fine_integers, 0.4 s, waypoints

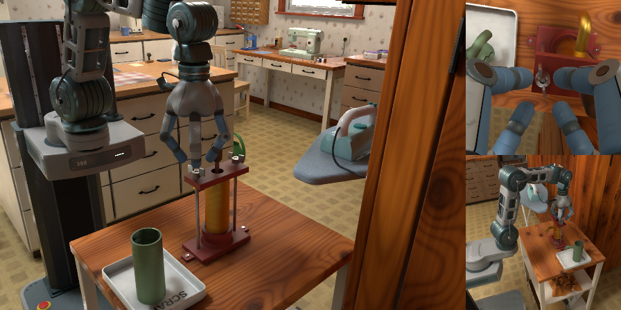R 581 107 252, 0 0 -100, 55 83 0, 36, tips 0 -28 157, 28 0 157, 0 27 157, -27 0 157. Camera 1190 -279 564, -72 57 -40, 62 79 2
58124,10710,25230,-9073,-30070,-26,3626,0,-2785,15708,2761,0,15745,0,2741,15726,-2737,0,15682

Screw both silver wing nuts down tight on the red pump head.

58030,11498,29270,-5106,-31002,-38,4725,0,-3688,15808,3640,0,15767,0,3642,15748,-3654,0,15782
